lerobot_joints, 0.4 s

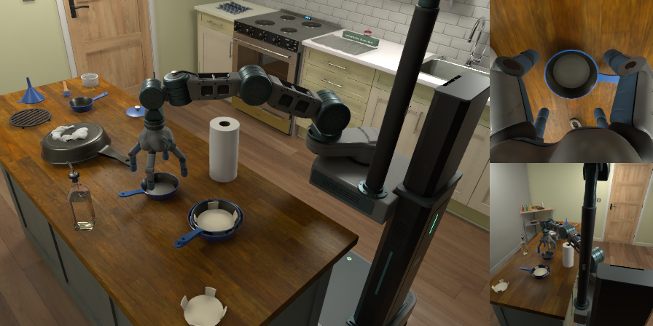R joints -53 -3 61 40 0 79 16, 463 573 87, 0 0 -100, 77 63 0, 143, tips 0 -81 157, 81 0 157, 0 81 157, -81 0 157. Torso joints 565. Base. Camera -425 1122 818, 57 -60 -56, -70 -71 5
{"j1.pos": -52.9, "j2.pos": -2.7, "j3.pos": 60.9, "j4.pos": 40.2, "j5.pos": 0.4, "j6.pos": 78.9, "j7.pos": 15.9, "grip.pos": 89, "thumb_x.pos": 0.0, "thumb_y.pos": -81.0, "thumb_z.pos": 157.2, "index_x.pos": 81.1, "index_y.pos": 0.0, "index_z.pos": 157.4, "middle_x.pos": 0.0, "middle_y.pos": 81.3, "middle_z.pos": 157.4, "ring_x.pos": -81.0, "ring_y.pos": 0.0, "ring_z.pos": 157.4, "t1.pos": 565.3, "forward.pos": 0.0, "left.pos": 0.0, "turn_left.pos": 0.0}

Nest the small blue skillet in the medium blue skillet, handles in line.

{"j1.pos": -52.8, "j2.pos": -2.9, "j3.pos": 61.6, "j4.pos": 41.7, "j5.pos": 0.4, "j6.pos": 76.7, "j7.pos": 16.0, "grip.pos": 90, "thumb_x.pos": 0.0, "thumb_y.pos": -81.3, "thumb_z.pos": 157.2, "index_x.pos": 81.7, "index_y.pos": 0.0, "index_z.pos": 156.9, "middle_x.pos": 0.0, "middle_y.pos": 81.7, "middle_z.pos": 157.3, "ring_x.pos": -81.4, "ring_y.pos": 0.0, "ring_z.pos": 157.3, "t1.pos": 565.3, "forward.pos": 0.0, "left.pos": 0.0, "turn_left.pos": 0.0}
